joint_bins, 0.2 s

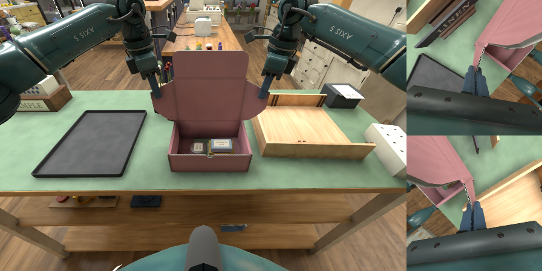R joints 97 30 -80 68 -86 98 -29, 577 -175 198, 5 11 -99, 93 -37 0, 2. L joints 95 25 -77 67 -89 99 -25, 577 137 199, 5 -12 -99, -92 -38 0, 2. Torso joints 360. Base. Head 0 42. Camera 112 0 454, 74 0 -67, 0 -100 0

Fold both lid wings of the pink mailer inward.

129 131 127 141 125 126 165 0 128 131 128 140 126 126 165 1 128 128 128 128 128 128
